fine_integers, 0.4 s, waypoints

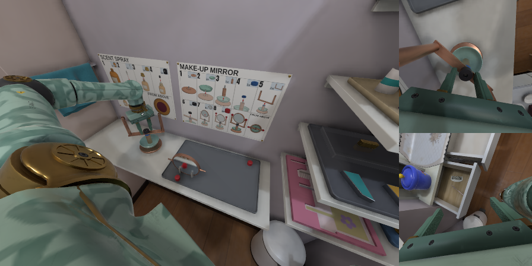R 262 -271 954, -4 -54 -84, -75 57 -33, 110. L 316 620 1017, 0 0 -100, -99 12 0, 40. Base. Head 42 41. Camera 106 57 1456, 56 51 -65, 67 -74 0
26153,-27096,95352,11344,-25384,7183,11000,31623,62008,101722,-20773,23538,-43,4022,0,0,0,7324,7126

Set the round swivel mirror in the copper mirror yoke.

26155,-27111,95344,11340,-25366,7142,11000,31607,59693,105493,-20823,23484,-45,4022,22,13,1,7322,7097
